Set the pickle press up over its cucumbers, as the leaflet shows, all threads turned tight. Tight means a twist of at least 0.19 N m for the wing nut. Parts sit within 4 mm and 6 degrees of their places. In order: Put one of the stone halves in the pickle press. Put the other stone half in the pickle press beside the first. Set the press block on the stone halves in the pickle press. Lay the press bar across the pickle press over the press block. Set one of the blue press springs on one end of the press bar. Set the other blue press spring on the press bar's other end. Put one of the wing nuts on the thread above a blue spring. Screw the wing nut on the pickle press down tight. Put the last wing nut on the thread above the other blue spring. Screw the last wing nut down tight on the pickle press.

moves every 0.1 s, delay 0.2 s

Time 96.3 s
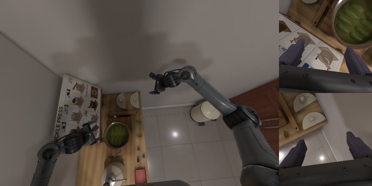C569 R523683331462589525520482596094e604620264 L432693259513594533543524413094e402634164 E495569

hold
L502497501501501500500
L510485504504502498500
L520469508509505496500e494495497
L526460508511507495500e492492495
L525464505510507495500e494493496
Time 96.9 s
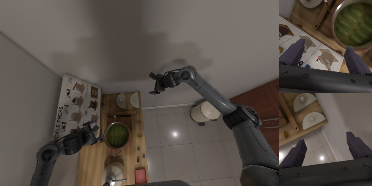C569 R523683331462589525520482596094e604620264 L435688261515592537542528413094e402634163 E495569

L515479503506504497500
L502492501
hold
hold
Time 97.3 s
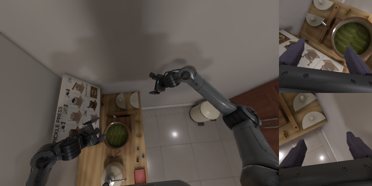C569 R523682331462589524520482596094e603620264 L444676262524586546537536414094e399632162 E495569

hold
R497501499
R498509492498500499500
R500524478495499498500
R502541460491498497500
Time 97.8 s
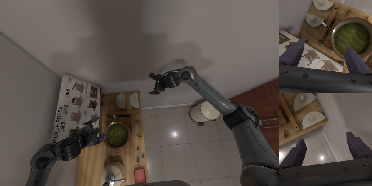C569 R523683331463590524520482596094e603620264 L444676262524586546537535414094e399632162 E495569

R506555441487497495500e500518480 L496499500
R508564423483496494500e500522474
R511568404481495493500e501523469
R514565390479495493500e502523464
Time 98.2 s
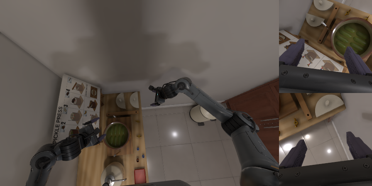C569 R526703310468594508516497599094e604625259 L444676262524586546537535414094e399632162 E495569

R516558379478494493500e502521460
R517549373478493493500e502519459
R518536372478493493500e502515459
R518524378479493494500e502512461
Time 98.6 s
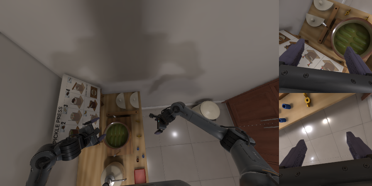C569 R534731259480595474509528596094e605635243 L444676262524586546537535414094e399632162 E495569

R516512389481493495500e502509464
R514504405484494496500e502506468
R510499425487495498500e502503475
R506498448491497499500e501501483
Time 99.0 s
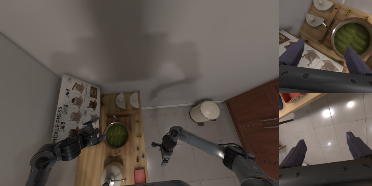C569 R544739207492584446503555584094e605640225 L444676262524586546537535414094e399631162 E495569

R502498473495499499500e501501491
R499499490
hold
hold
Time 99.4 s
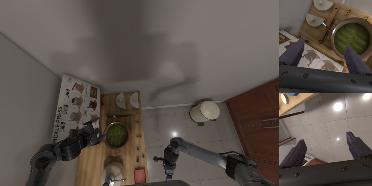C569 R548739188496577436502564577094e606641217 L444676262524586546537535414094e399631162 E495569

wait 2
R495500500
R494500500
R492501500
hold
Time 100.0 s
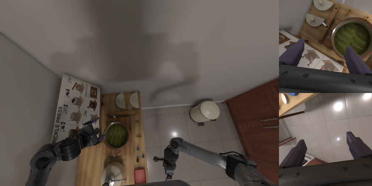C569 R547739188496577436502564577094e606641217 L444676262524586546537535414094e399631162 E495569

hold
R496500500
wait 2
B501497502
B502490506
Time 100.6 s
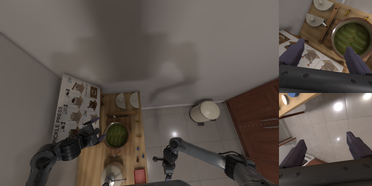C569 R546739188496577436502564577094e605642217 L444676262524586546537535414094e399631162 E495569

B504482510
B506474515
B509466519
B510460523
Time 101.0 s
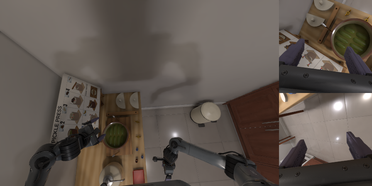C569 R544738188496577436501564577094e603641217 L441675263523586546537536414094e396631163 E495569

B512454526
B513449530
B515445532
B516441534
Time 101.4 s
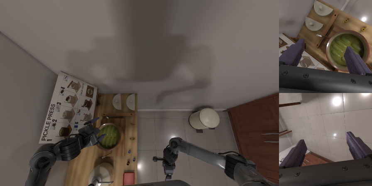C569 R549738192497577436500564577094e607642220 L446675265523586546538536415094e400631164 E495569

B517437536
B517435538
B517434539
B518433539
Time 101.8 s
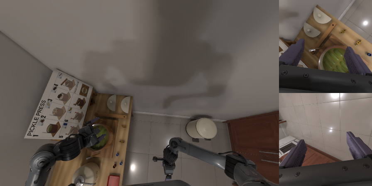C569 R548736191497577436500564577094e604639218 L444673264523586546538536415094e397629163 E495569

B518434539
B518435538
B517437537
B517439536
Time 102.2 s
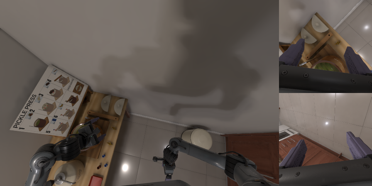C568 R550740197498577436499564577094e606643225 L446676268522586546539536415094e400632167 E495569

B516443534
B514447531
B512452528
B510458524
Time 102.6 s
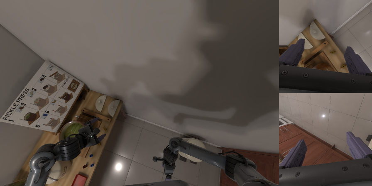C569 R545737192496577436501564577094e602640219 L443674267524586546537536414094e395630166 E495569

B509465520
B507471517
B505478513
B503486508
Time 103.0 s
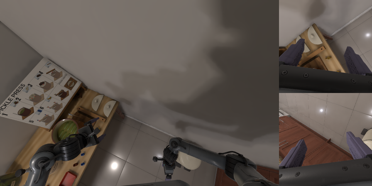C569 R548738191497577436501564577094e606641220 L445675265523586546538536415094e399631164 E495569

B502493504
hold
hold
hold
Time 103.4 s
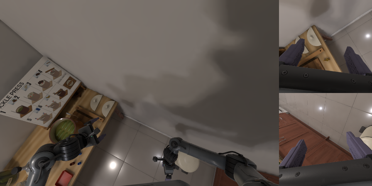C568 R546737191496577436502564577094e606640220 L444674266523586546537536414094e399629166 E495569

hold
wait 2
R500503500e500503500 L500503500e500503500
R500509500e500509500 L500509500e500509500
R500514500e500514500 L500514500e500514500
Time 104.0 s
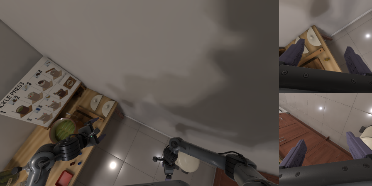C568 R546737191496577436502564577094e606640220 L444674266524586546537536414094e399629166 E495569

R500518500e500518500 L500518500e500518500
R500522500e499521500 L500522500e502520498
R500526500e497522500 L500526499e505521495
R500523500e498521500 L500524500e504520497
